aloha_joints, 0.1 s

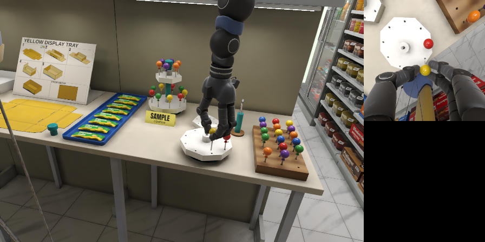R joints -32 123 -53 129 0 -11 -97, 225 -666 99, 1 0 -100, -90 -43 -1, 16, tips 0 -21 176, 15 19 178, -15 16 178. Torso joints 881. Base. Camera -384 -432 464, 87 -19 -46, -19 -98 5
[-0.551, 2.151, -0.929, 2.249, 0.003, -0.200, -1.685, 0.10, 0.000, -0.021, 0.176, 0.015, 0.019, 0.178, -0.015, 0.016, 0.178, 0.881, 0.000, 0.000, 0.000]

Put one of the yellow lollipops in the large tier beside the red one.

[-0.555, 2.142, -0.923, 2.238, -0.002, -0.197, -1.686, 0.00, 0.000, -0.014, 0.173, 0.015, 0.013, 0.176, -0.015, 0.011, 0.176, 0.881, 0.000, 0.000, 0.000]
